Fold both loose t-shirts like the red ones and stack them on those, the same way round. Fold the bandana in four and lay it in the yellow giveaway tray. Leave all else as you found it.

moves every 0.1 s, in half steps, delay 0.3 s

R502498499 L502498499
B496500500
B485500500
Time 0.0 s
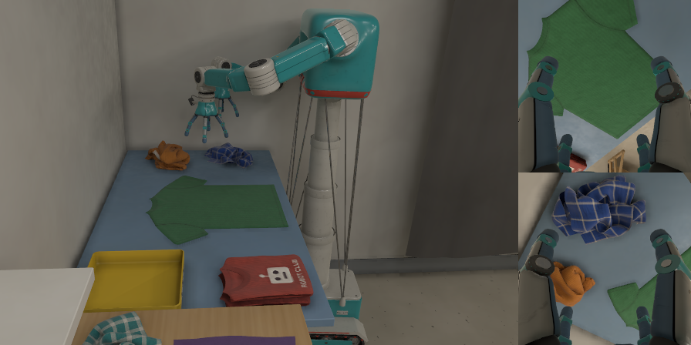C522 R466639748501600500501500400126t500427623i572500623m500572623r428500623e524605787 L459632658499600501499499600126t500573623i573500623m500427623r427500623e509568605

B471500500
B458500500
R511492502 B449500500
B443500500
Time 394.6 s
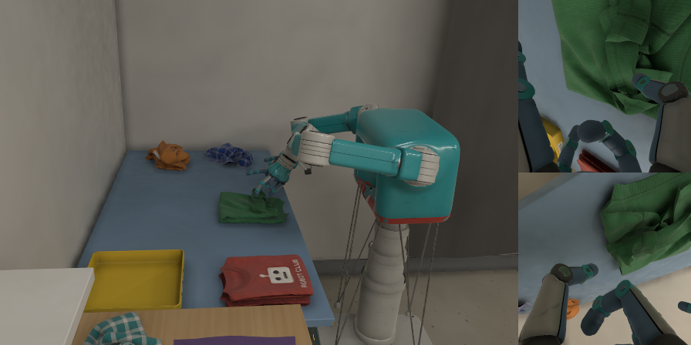C522 R524675662439579493430442457038t500480623i483500579m500531623r402500606e556647737 L514673621449586494550535579086t500549623i599500606m500450623r517500579e548607555

R498494518499500492500 L478498515513474490500
R498494518501500491500 L476500516514472492500
R500494517502500493500 L474502516514468492500
R500494517502500493500 L477504518514466492500
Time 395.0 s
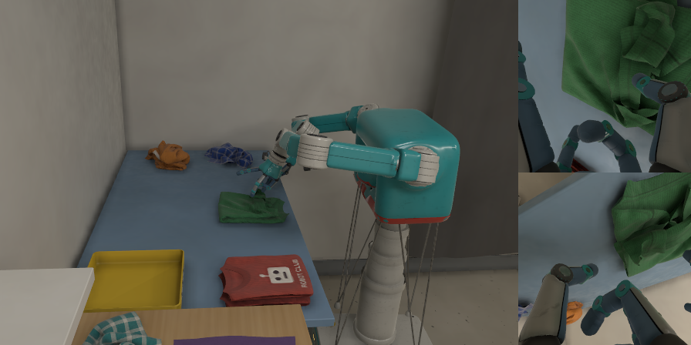C522 R524675667444583493427447457038t500480623i483500579m500531623r402500606e558645742 L509673624459591495534521592086t500549623i599500606m500450623r517500579e547611559

R500494517502500493500 L479506517514468492500
R499494515502500493500 L480508514512470493500
R499494513 L482512514510472494500
R499494513500500496500 L486512514509478495500
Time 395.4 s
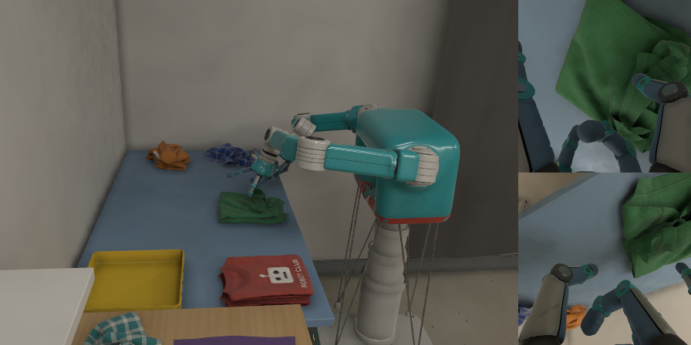C522 R523674670449586494424451457038t500480623i483500579m500531623r402500606e559644744 L504674628465594495515510598086t500549623i599500606m500450623r517500579e547614563

R501494513500500494500 L489512511506484493500
R501496513500500494500 L493514509504488494500
R501496513502500495500 L496516506502492495500
R500496511502500495500 L501518504502496495500
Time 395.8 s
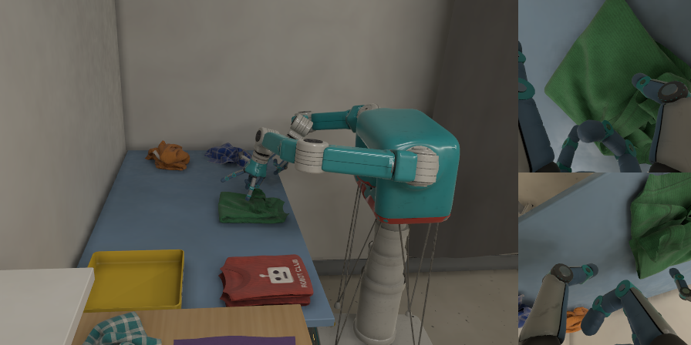C522 R523674674453588494422455456038t500480623i483500579m500531623r402500606e561642746 L499678631472596497493501600086t500549623i599500606m500450623r517500579e547619570

R501494508 L505522502502498495500
R501496508499500498500 L510528503500500496500
R501496508501500497500 L514530503500502496500
R500496506501500497500 L519518504
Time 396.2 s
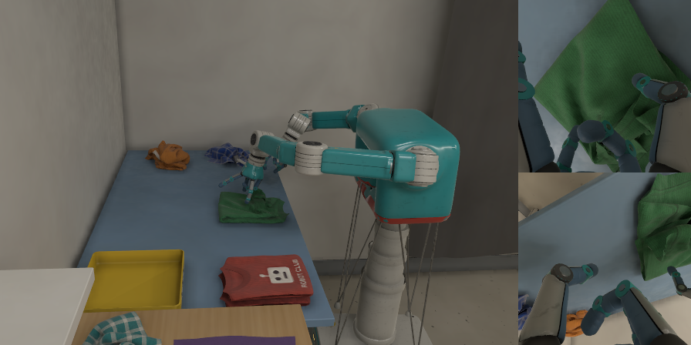C522 R523673676456590495420459456038t500480623i483500579m500531623r402500606e561641747 L499681632476597497488500599086t500549623i599500606m500450623r517500579e547621572

L525504503
L533498502
L538498504
L543498505
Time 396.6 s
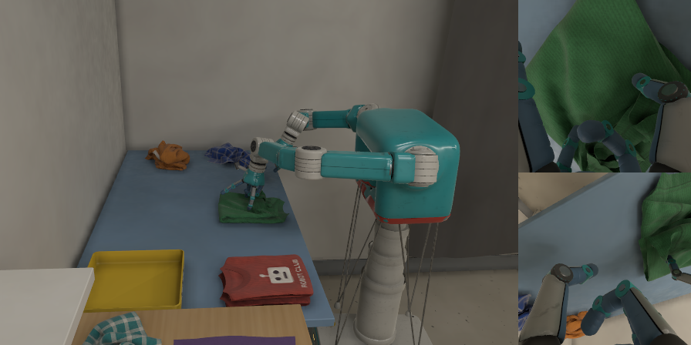C522 R522673677458591495420460456038t500480623i483500579m500531623r402500606e562641749 L502688633479598498488500599086t500549623i599500606m500450623r517500579e547624571

R502498499 L549498505
L552500506
L552504508
L552504506
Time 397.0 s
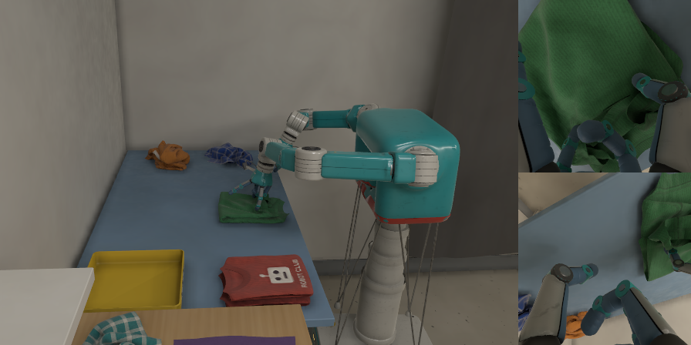C522 R522673678458591495419460456038t500480623i483500579m500531623r402500606e562641749 L510688634479598498488500599086t500549623i599500606m500450623r517500579e547623568

L551502504
L546500503
L540498504
L534498504
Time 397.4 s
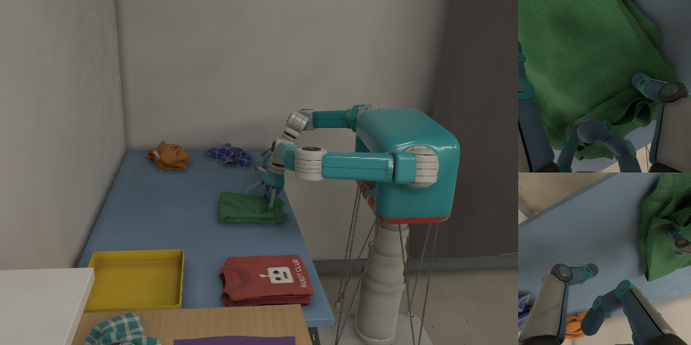C522 R523673677458591495419461456038t500480623i483500579m500531623r402500606e562641748 L521689635479598498489500599086t500549623i599500606m500450623r517500579e547623567

L529496502
L518496502
hold
hold
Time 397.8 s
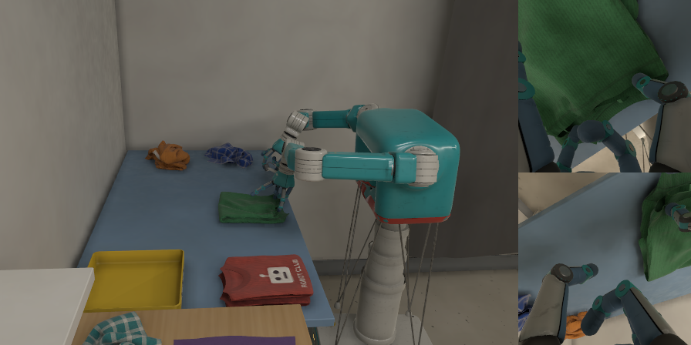C522 R523673677458591495420460456038t500480623i483500579m500531623r402500606e562641748 L529689636479598498488500599086t500549623i599500606m500450623r517500579e547623566

hold
R502498495499500498500 L500492496497506499500
R502500489500500496500 L501484491497512499500
R502500484502500493500 L502480489497516499500
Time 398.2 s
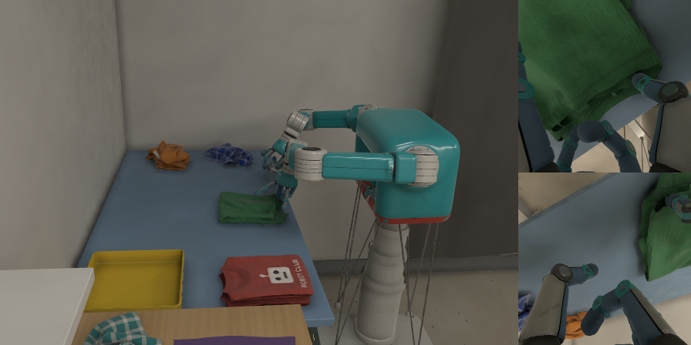C522 R523673677458591495420460456038t500480623i483500579m500531623r402500606e562641748 L531689636479598498488500599086t500549623i599500606m500450623r517500579e547623567

R502500482502500493500 L501478487497520497500
R502502482502500493500 L501476485495524498500
R501502480501500491500 L501476485495526498500
R501502476501502491500 L502478482494526496500
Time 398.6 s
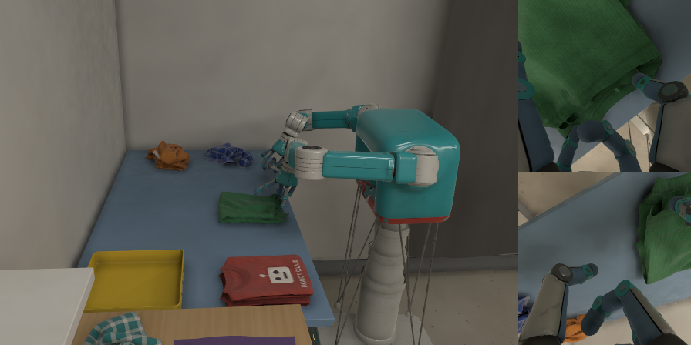C522 R523674675462592495418464456038t500480623i483500579m500531623r402500606e559641745 L531686634480598498498502600086t500549623i599500606m500450623r517500579e547621564

R501504474501500491500 L501480480494528496500
R501506476500500489500 L501486480494532496500
R501506474502500489500 L498492479494534496500
R500506472502500489500 L498496479496534495500
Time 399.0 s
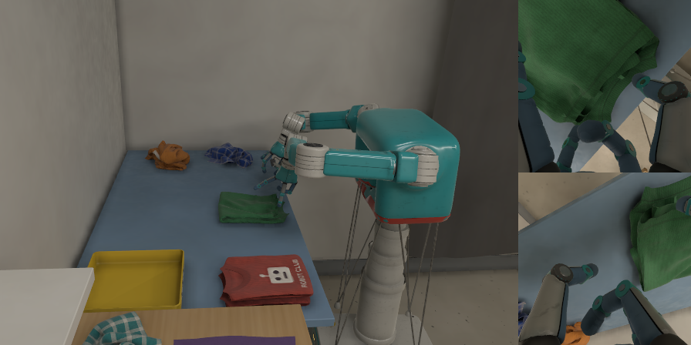C522 R523675670468595496416469456038t500480623i483500579m500531623r402500606e556642740 L531682630482598498518506598086t500549623i599500606m500450623r517500579e547617560

R502506471500500489500e485496472 L498498479496532495500
R502508473500500489500e484484476 L496498480495534493500
R502508473502500489500e484480474 L496498480495534493500
R501508474502500489500e485488473 L495498481495534493500
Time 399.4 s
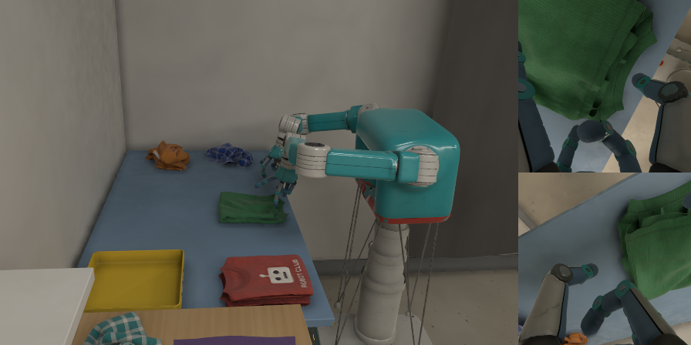C522 R523677664476597497413478455038t500480623i483500579m500531623r402500606e553642733 L530681626484599498542508590086t500549623i599500606m500450623r517500579e547617556

R501508474501500491500 L495500481498534494500
R501508476501500491500 L495502481498532494500
R501508476501500491500 L495502481498530494500
R500508478501500491500 L493502483497528493500
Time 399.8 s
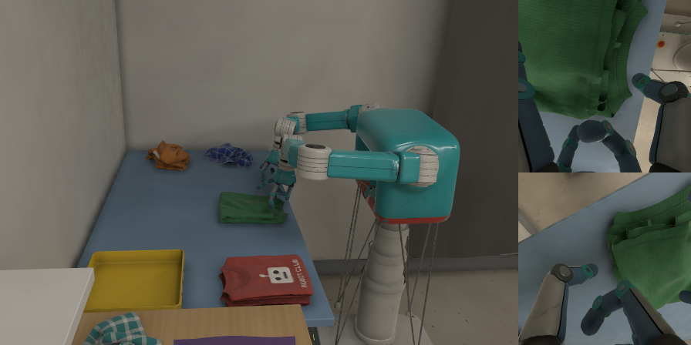C522 R523679659485599498412485455038t500480623i483500579m500531623r402500606e549640728 L529681622489599498564509576086t500549623i599500606m500450623r517500579e547617552

R501508480501500491500 L494502485498526494500
R500508483500500494500 L495502487500522496500
R502508484500500496500 L496504489500520494500
R501506487500500496500 L496504489498518494500
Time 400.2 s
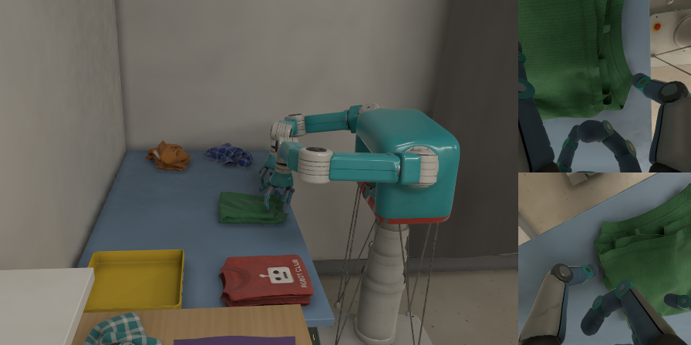C522 R523682654491600499411491455038t500480623i483500579m500531623r402500606e548641723 L527682618493600499578507562086t500549623i599500606m500450623r517500579e547618549

R500504489500500496500 L496502491499516496500
R502500493 L498500494
hold
hold
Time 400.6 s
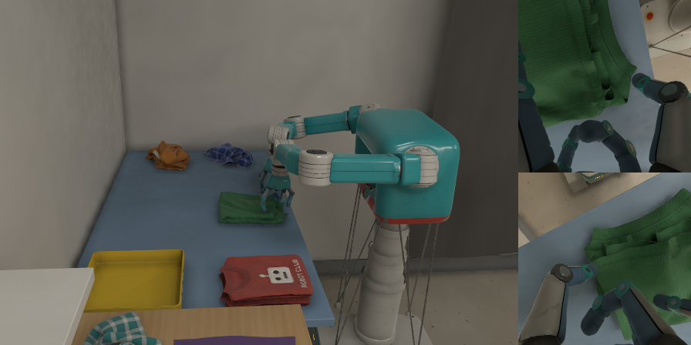C522 R523684651496600499411496455038t500480623i483500579m500531623r402500606e547642718 L526684615497600499588504547086t500549623i599500606m500450623r517500579e548619547

hold
hold
Lt500486500m500514500
hold
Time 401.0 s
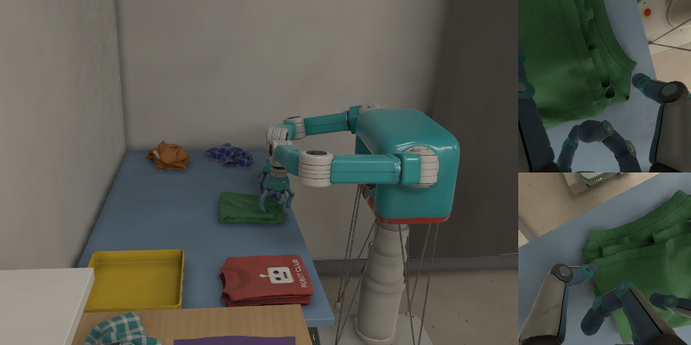C522 R523684650496600499411496455038t500480623i483500579m500531623r402500606e547642718 L526684615497600499589503546086t500549623i599500606m500450623r517500579e548619547

Lm500512500
Lm500506500
Lt500498500
hold
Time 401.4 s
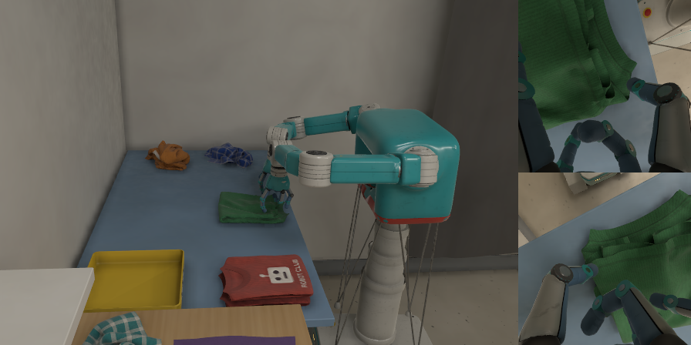C522 R523684650496600499411496455038t500480623i483500579m500531623r402500606e547642718 L526684615497600499589503546063t500538623i599500606m500461623r517500579e548619547

hold
hold
hold
Rt500485500m500503500
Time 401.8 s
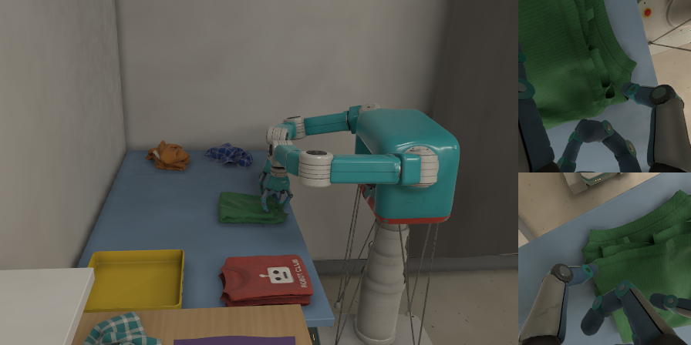C522 R523684650496600499411496455038t500480623i483500579m500531623r402500606e547642718 L526684615497600499589503546057t500535623i599500606m500465623r517500579e548619547

hold
Rm500503500
hold
hold
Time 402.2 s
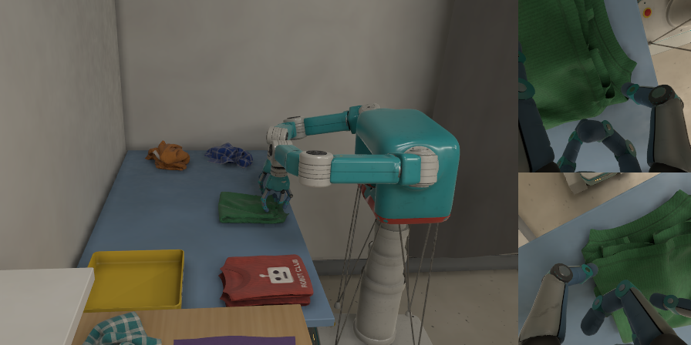C522 R523684650496600499411496455041t500477623i483500579m500532623r402500606e547642718 L526684615497600499589503546056t500535623i599500606m500465623r517500579e548619547

hold
hold
hold
hold
R502504499 L502502499501502502500
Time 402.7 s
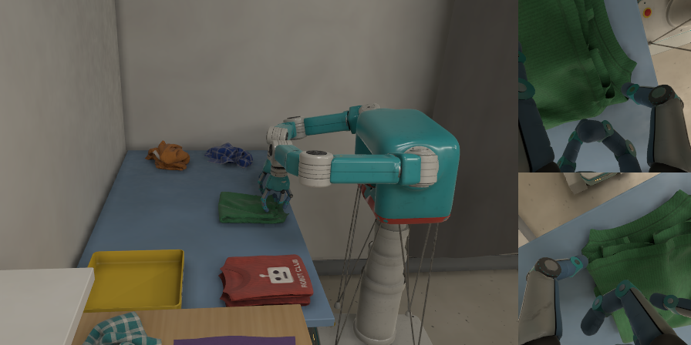C522 R523684650496600499411496455056t500465623i483500579m500535623r402500606e547642718 L526684615497600499589503546056t500535623i599500606m500465623r517500579e548619547

R503510497 L504510499499502503500
R505516496 L505516496
R505520496498498501500 L506518498499500503500
R503522497 L504520499499500503500
R502522499 L504522499
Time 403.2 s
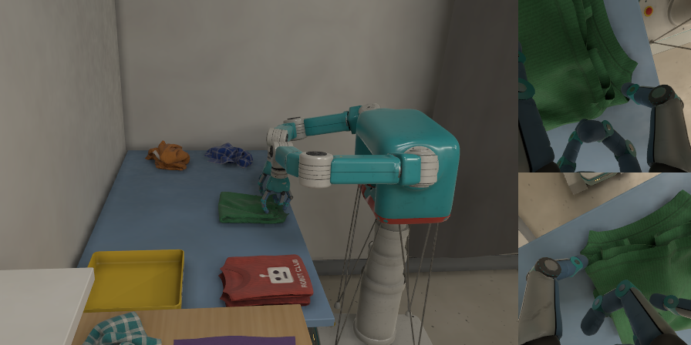C522 R523687649496600499411496455056t500465623i483500579m500535623r402500606e547643718 L526686614496600498589504545056t500535623i599500606m500465623r517500579e548620547

R502522499 L502522499
R502520499 L502520499
R503516501 L502516499
R501514502 L503512501
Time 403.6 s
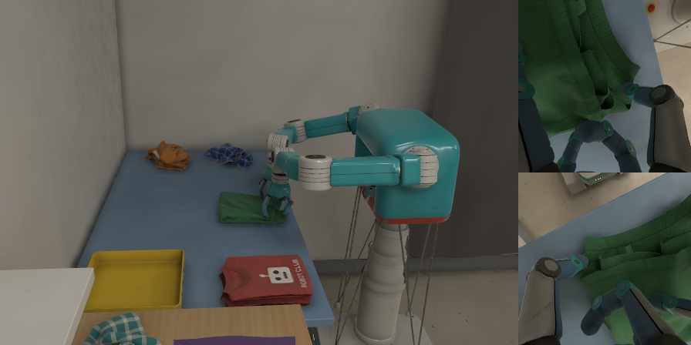C522 R523691649496600499411496455056t500465623i483500579m500535623r402500606e548646718 L526691614495600498589505545056t500535623i599500606m500465623r517500579e548622547

hold
L503506501
R503506501
hold
